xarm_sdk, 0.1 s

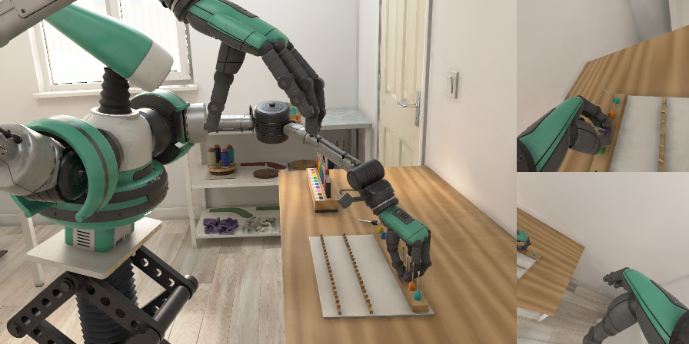R 482 -387 434, 0 0 -100, 100 0 0, 96, tips 15 -12 123, 21 106 124, 4 106 125, -13 107 122, -28 104 102. L 677 17 39, 4 -1 -100, -84 55 -4, 6, tips 15 -35 124, 24 -56 126, 6 -56 125, -10 -40 66, -22 -39 60. Base. Camera 603 -880 522, -24 93 -28, 97 24 -5
right.set_servo_cartesian([482.1, -387.5, 434.3, 180.0, 0.0, 90.1])
right.set_gripper_position(850)
right.move_thumb(15.0, -12.0, 123.1)
right.move_index(21.1, 105.6, 124.2)
right.move_middle(3.9, 106.3, 125.3)
right.move_ring(-12.5, 106.7, 121.6)
right.move_little(-28.2, 104.4, 102.2)
left.set_servo_cartesian([677.0, 17.2, 39.3, -177.6, 0.6, -123.2])
left.set_gripper_position(53)
left.move_thumb(15.3, -34.8, 124.5)
left.move_index(23.9, -55.8, 125.6)
left.move_middle(6.1, -55.8, 125.4)
left.move_ring(-10.3, -40.3, 65.6)
left.move_little(-21.6, -39.0, 59.5)
base.move(0.0, 0.0, 0.0)

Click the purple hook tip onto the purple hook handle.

right.set_servo_cartesian([482.0, -387.3, 434.4, 180.0, 0.0, 90.1])
left.set_servo_cartesian([676.8, 17.4, 39.0, -177.6, 0.6, -123.3])
left.set_gripper_position(0)
left.move_thumb(16.6, -47.9, 119.8)
left.move_index(22.3, -50.0, 123.3)
left.move_middle(5.8, -51.4, 122.6)
left.move_ring(-10.3, -40.3, 63.0)
left.move_little(-20.6, -39.0, 56.6)
base.move(0.0, -0.1, 0.0)
